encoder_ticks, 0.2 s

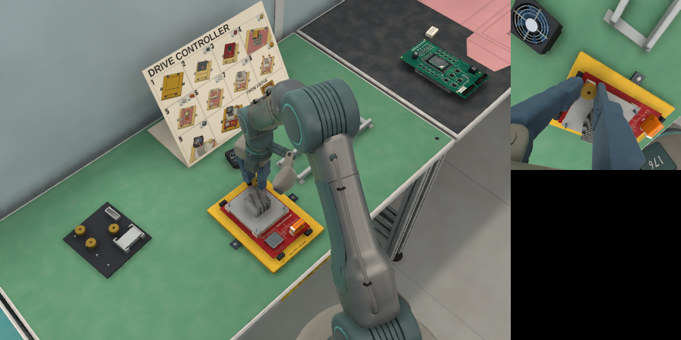R joints 16 39 104 -3 39 -122, 548 -160 50, -3 -2 -100, -95 -31 4, 22. Torso joints 175. Base. Camera -120 407 1273, 46 -38 -80, -63 -78 1
2234,2488,3229,2016,2488,656,22,175,0,0,2048

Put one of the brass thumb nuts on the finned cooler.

2237,2492,3222,2043,2500,945,18,175,0,0,2048
